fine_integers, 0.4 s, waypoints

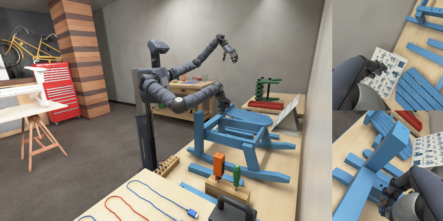R 555 -44 273, -1 0 -100, 40 92 -1, 0, tips 15 39 124, 23 55 125, 7 52 125, -10 40 64, -22 40 57. L 588 385 611, 4 30 -95, -76 63 17, 96, tips 15 12 123, 21 -106 124, 4 -106 125, -13 -107 122, -28 -104 102. Base. Camera 601 -1226 664, -36 88 -30, 93 35 -7
55525,-4378,27317,-6324,-30689,81,0,1531,3878,12415,2344,5537,12532,651,5162,12515,-975,4012,6360,-2162,3958,5740,58768,38460,61137,-12282,26845,3876,9600,1507,1198,12309,2107,-10568,12423,399,-10622,12529,-1252,-10687,12155,-2814,-10440,10220,0,0,0

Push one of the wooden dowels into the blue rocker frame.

65639,-3601,26295,-8054,-30366,59,0,1537,4065,12445,2303,5387,12479,653,5145,12504,-981,4023,6428,-2142,3956,5729,58749,38446,61156,-12283,26853,3873,9600,1507,1198,12309,2107,-10568,12423,399,-10622,12529,-1252,-10687,12155,-2814,-10440,10220,0,0,0
